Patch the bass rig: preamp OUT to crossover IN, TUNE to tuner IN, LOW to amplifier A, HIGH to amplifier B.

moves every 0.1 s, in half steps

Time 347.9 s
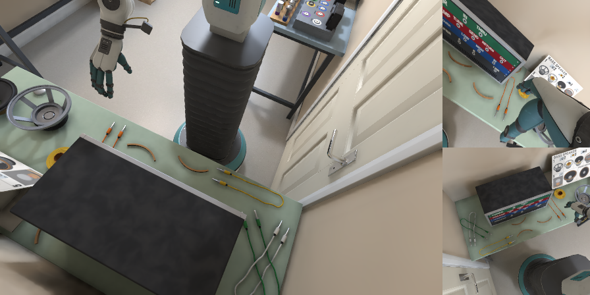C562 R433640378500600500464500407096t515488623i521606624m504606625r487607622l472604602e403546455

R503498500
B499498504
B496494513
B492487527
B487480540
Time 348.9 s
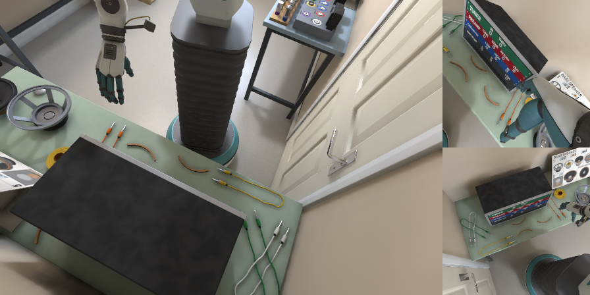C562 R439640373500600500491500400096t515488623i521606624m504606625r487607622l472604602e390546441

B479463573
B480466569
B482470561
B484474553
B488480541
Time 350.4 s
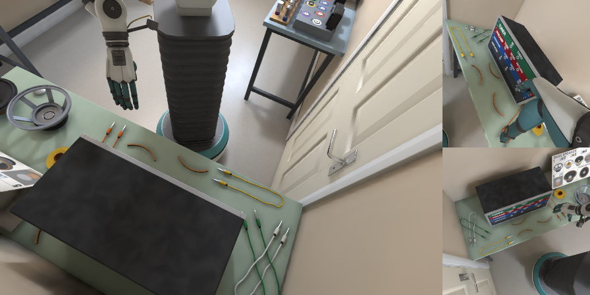C562 R446640369500600500517500401096t515488623i521606624m504606625r487607622l472604602e381546421

hold
Rm500497500
Ri498500500m500480498r500487501l500497502
Ri496500500m501453483r500460494l502476507
Ri495500500m502444459r502439468l506444494
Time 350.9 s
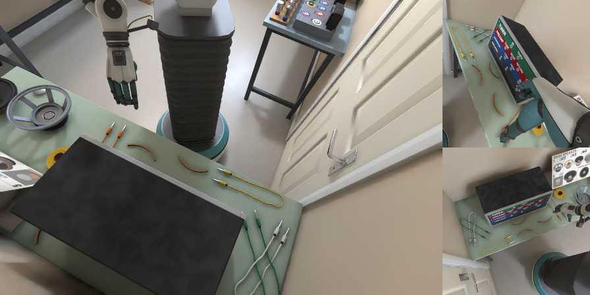C562 R446640369500600500517500401086t515488623i518605624m505571617r487579620l473590608e381546420

Rm502460454r503448451l507439465
Ri498500500m501484466r502475452l505461454
Rr501495473l502489464
Rl500500488
Rl501500497
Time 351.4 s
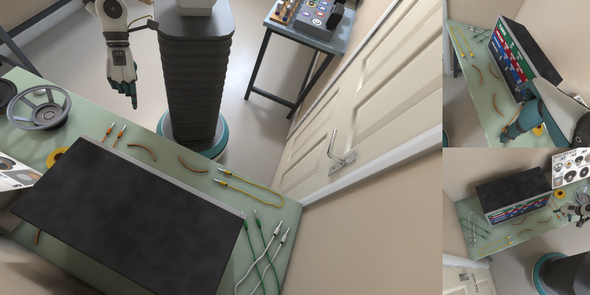C562 R446640369500600500517500401072t515488623i516605624m506544575r490540567l479538563e381546420

R501494496l501500498
R494484478498502496500
R484466447493504490500
R472442416488504483500
R465416395484504476500l500501499
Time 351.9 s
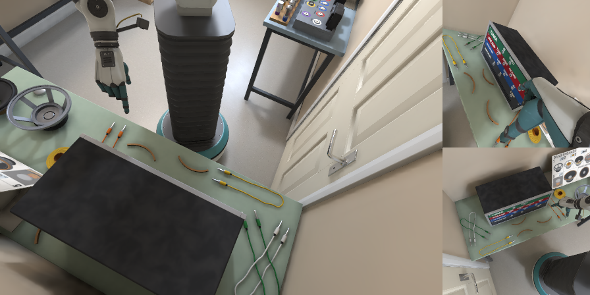C562 R443633358507600495515494401072t515488623i516605624m506544574r490540566l479538561e378546424

R456392384479504469500
R450376387472504465500
R451374404471502467500
R456386425472500471500
R469416451478500479500
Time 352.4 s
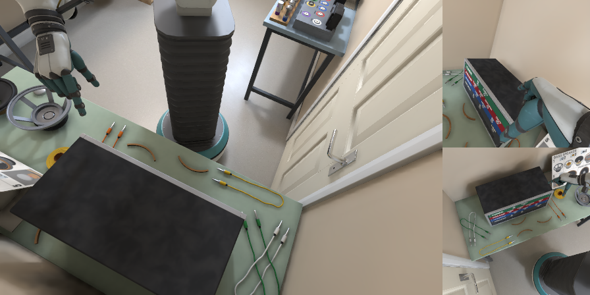C562 R432606334531592476509472405072t515488623i516605624m506544574r490540566l479539560e371550435

R485454475
R498482490496500496500
hold
hold
hold
hold
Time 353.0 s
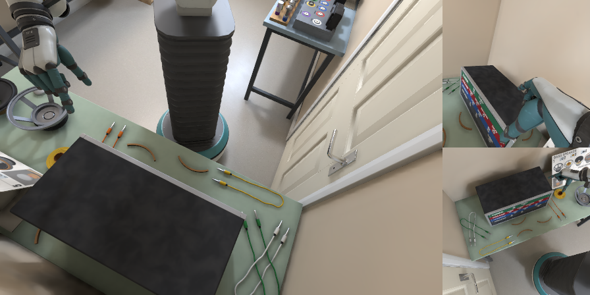C562 R431602332534590473508468406072t515488623i516605624m506544574r490540566l479539560e370552436

hold
R504498501
R507496501
hold
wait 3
R503498500499500501500
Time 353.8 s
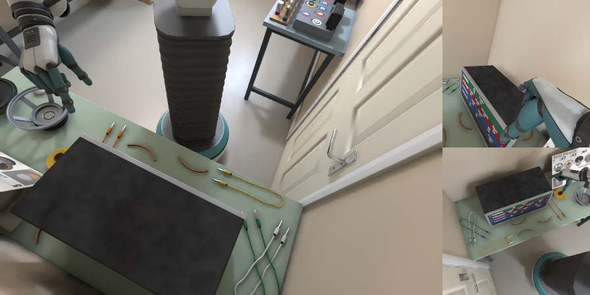C562 R431602332534590473508468406072t515488623i516605624m506544574r490540566l479539560e371551436

R501498499497498503500
R501496499495496509500
R498494496492492514500
R497492494488490522500
R496492493485486530500
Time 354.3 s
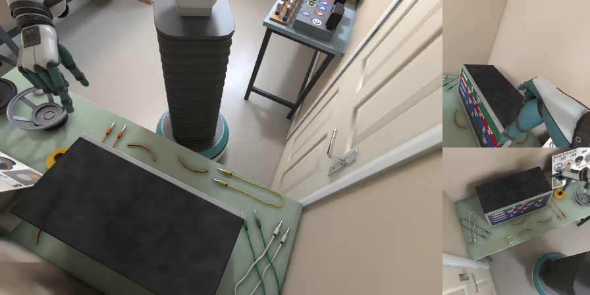C562 R430602331528591470515465408072t515488623i516605624m506544574r490540566l479539560e371551436

R495490490481482537500
R493488487477478544500
R491486486474474550500
R490484485472472556500
R491480483469470564500
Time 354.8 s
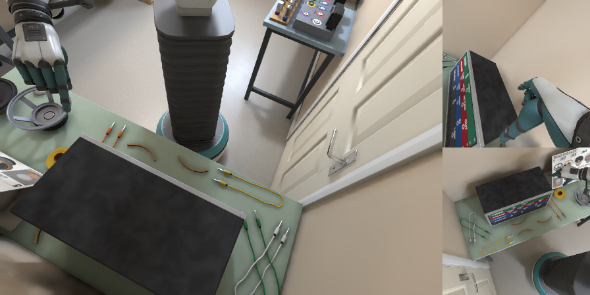C562 R427600329505591458541460418072t515488623i516605624m506544574r490540566l479539560e372548435

R490478482467468570500
R491474480465464577500
R492472479464462582500
R497468477464460587500
R499466477461458593500
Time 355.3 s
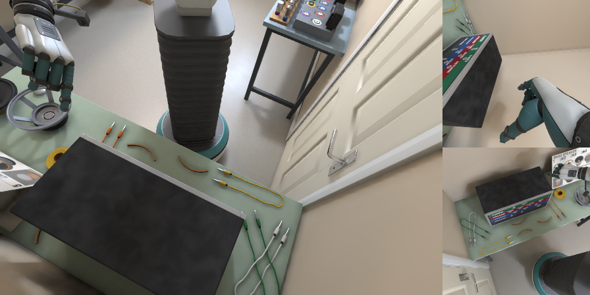C562 R423593322469563429584483448072t515488623i516605624m506544574r490540566l479539560e375544432

R504462479460456600500
R509462481459454604500
R515460481458454609500
R521460484458452611500
R529464486456452613500
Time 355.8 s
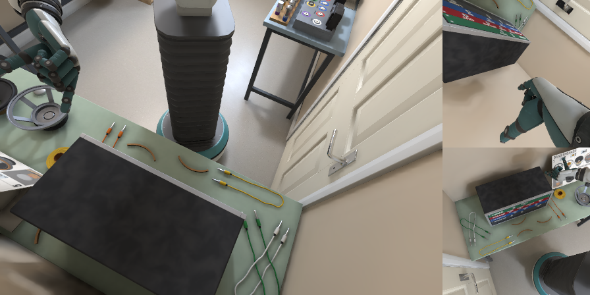C562 R425582316470505405584548476072t515488623i516605624m506544574r490540566l479539560e379538429

R537466491456452616500
R541472495455452617500
R545478499455452620500
R548488504455450623500
R553496508455450623500
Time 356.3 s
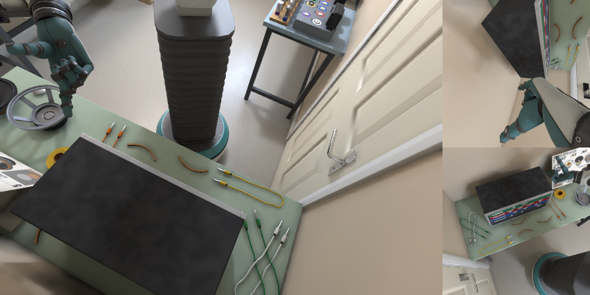C562 R436576315526467409520594471072t515488623i516605624m506544574r490540566l479539560e385533426

R551506513454450621500
R549516516455450620500
R541526517456450619500
R536532517456450616500
R529540519458450611500
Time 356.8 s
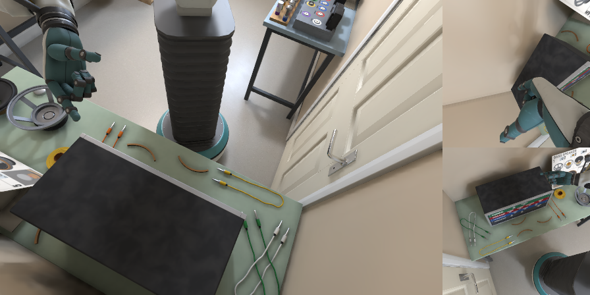C562 R448581319581494441457563435072t515488623i516605624m506544574r490540566l479539560e390529422

R522544518458450609500
R513546518459450607500
R503546514460452603500
R496546513463454597500
R489542509464454590500
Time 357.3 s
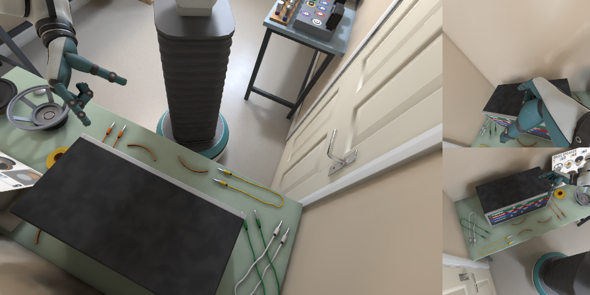C562 R450595323579552468463498407072t515488623i516605624m506544574r490540566l479539560e396526419

R485538507467456584500
R480534503468458580500
R479530502472462573500
R476526499475464567500
R476520496478468561500
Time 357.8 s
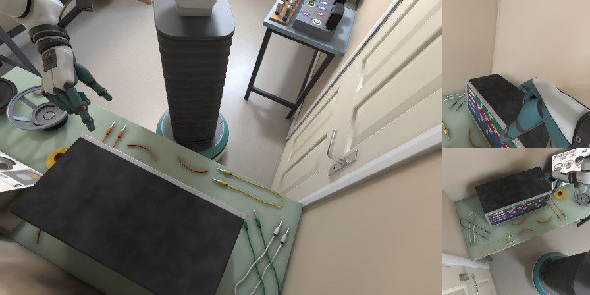C562 R443605323544585472508465407072t515488623i516605624m506544574r490540566l479539560e401524417

R479516496480472556500
R480510495481474549500
R483506498484478540500
R486504498488482533500
R490504499491486524500
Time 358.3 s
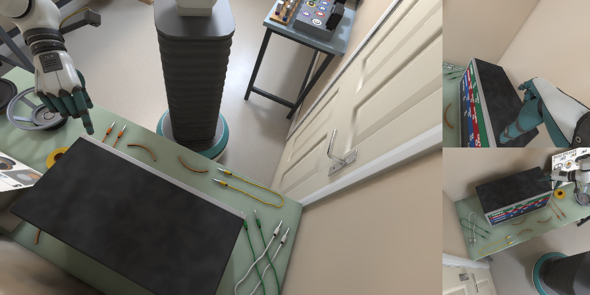C562 R437608321517592466540462417072t515488623i516605624m506544574r490540566l479539560e404523415

R493502499493490519500
R497500500496494510500
hold
hold
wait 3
R503494506
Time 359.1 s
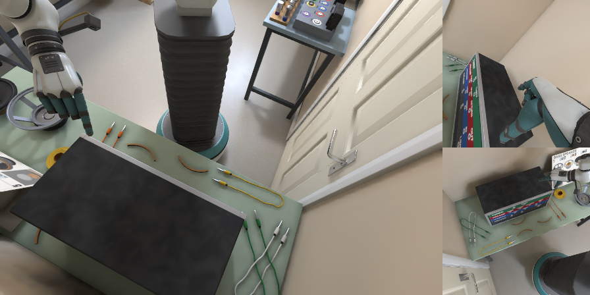C562 R435609321511593464547463420072t515488623i516605624m506544574r490540566l479539560e405523415

hold
hold
hold
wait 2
R502498504500502497500
R502500507503504491500
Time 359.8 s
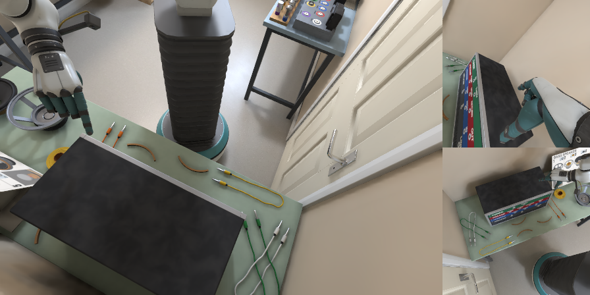C562 R435609321511593464547463420072t515488623i516605624m506544574r490540566l479539560e404523415

R503502511504506484500
R505504513507508479500
R506506514508512471500
R505506515509514467500
R505506518510516460500
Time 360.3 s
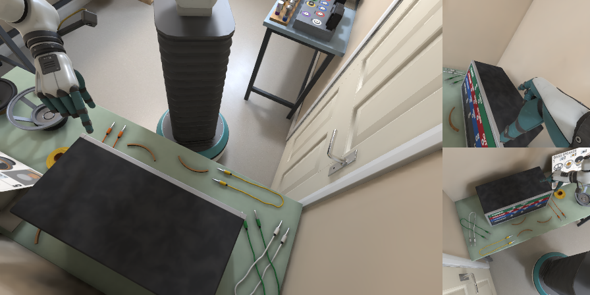C562 R436610323525591467534460415072t515488623i516605624m506544574r490540566l479539560e399526416

R505504518511518453500
R505502518513522446500
R503500517513524443500
R500498517514526439500
R498494514514528433500
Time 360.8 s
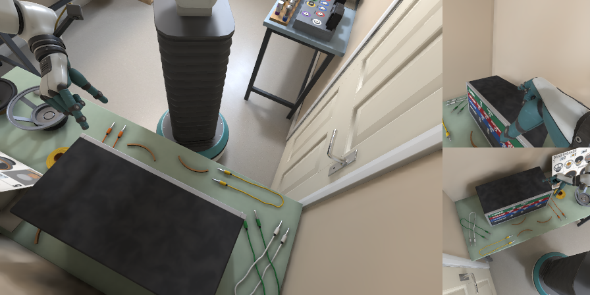C562 R438611327559574468496463407072t515488623i516605624m506544574r490540566l479539560e386537421

R493490513516530427500
R485488510515532423500
R478486509515534420500
R469488506515536418500
R459490505516536416500
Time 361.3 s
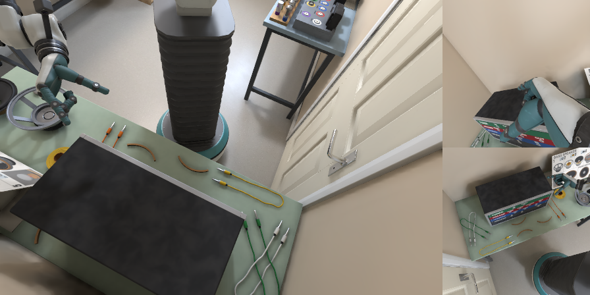C562 R433607328583531454455491411072t515488623i516605624m506544574r490540566l479539560e372555429

R451496506516538416500
R442502506516540413500
R435510507516540413500
R428520509516540413500
R424532513516542413500
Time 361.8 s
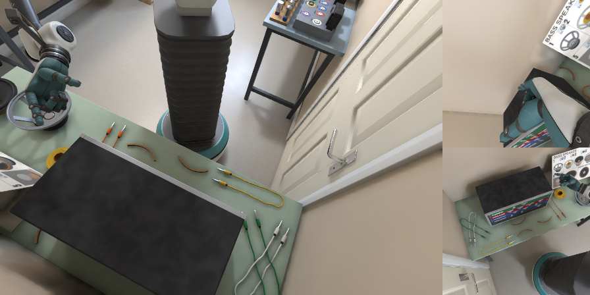C562 R417607329569482430440541431072t515488623i516605624m506544574r490540566l479539560e365577441

R423544518516542416500e495610561
R426556523518542417500e503612564
R429566526516540419500e512610563
R439576530516538422500e517600558
R446584534516538425500e526594554
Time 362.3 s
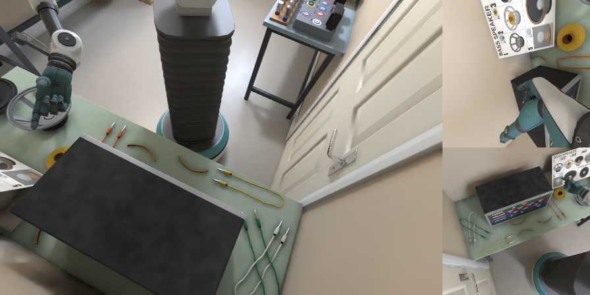C562 R399620333527462411460579454072t515488623i516605624m506544574r490540566l479539560e366601454

R457590537519536427500e530588553
R466592539519534430500
R477590539520532436500
R487590540518530440500
R498586540516526446500
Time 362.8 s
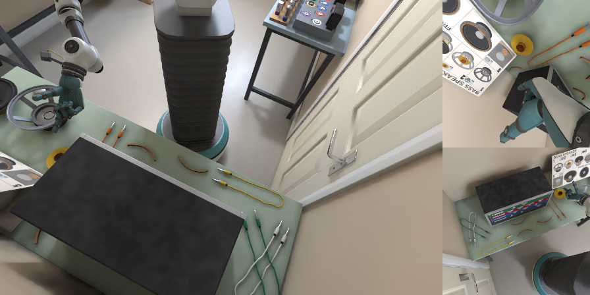C562 R389644343479475405504597474072t515488623i516605624m506544574r490540566l479539560e374620466

R504580540514524450500
R509572537513522454500
R514562532513518460500
R515552525510514466500
R516542521511512471500
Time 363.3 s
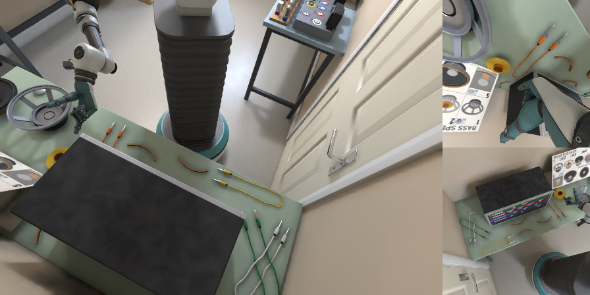C562 R390661351460495409533592480072t515488623i516605624m506544574r490540566l479539560e382631473

R515534517508510477500
R513522512507506484500
R507514507503504491500
R506504503501502496500
R503500500
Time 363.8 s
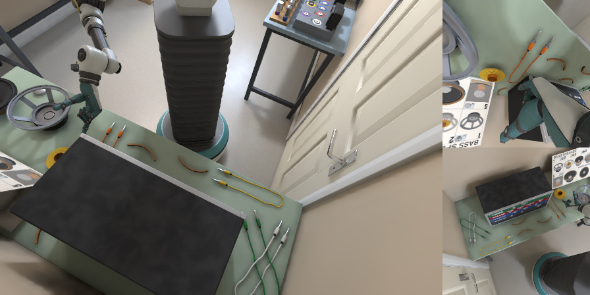C562 R392666354455502411541589481072t515488623i516605624m506544574r490540566l479539560e385634475

hold
hold
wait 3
R501500496
R503500494
hold
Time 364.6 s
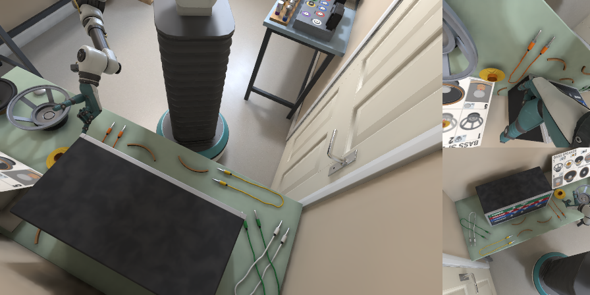C562 R392666353455502411541589482072t515488623i516605624m506544574r490540566l479539560e386634475

hold
hold
R503502500504504496500t500509501i499491501
R503508497510510487500t500512501i500489501
R504516496515516478500t500513501i500487501
R504522493519520474500t500510497i500487491
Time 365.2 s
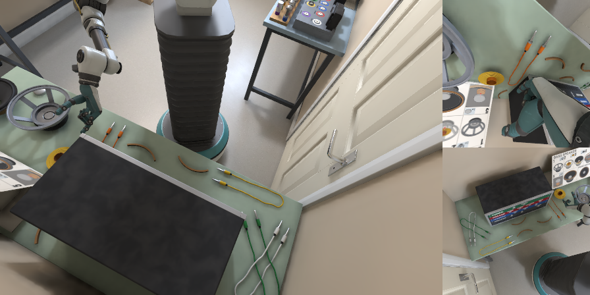C562 R392668353451510413546587483055t515499624i515594625m506544574r490540566l479539560e387636473

R506528494522520471500t500511491i500486486
R508528494523520470500t501513483i501488483
R511528494523520470500t500510485i501490490
R513526493525520471500t500511490i501490496
R515524493526520472500t501511496
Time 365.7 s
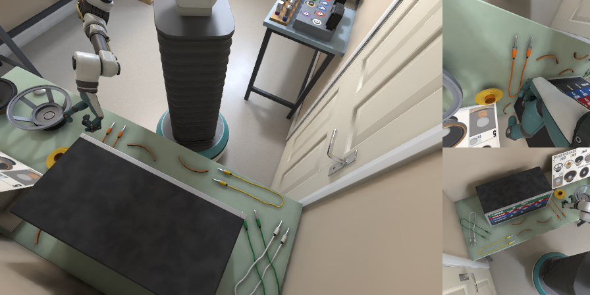C562 R393676352443537426564576489027t516517607i516574608m506544574r490540566l479539560e391640465

R517522491526520472500t502511499i501495500
R518522492526520472500t501502500i501496500
R518522492528518471500t500499500
R518522495528518471500t499498500i500498500
R521520495528518471500t500502500
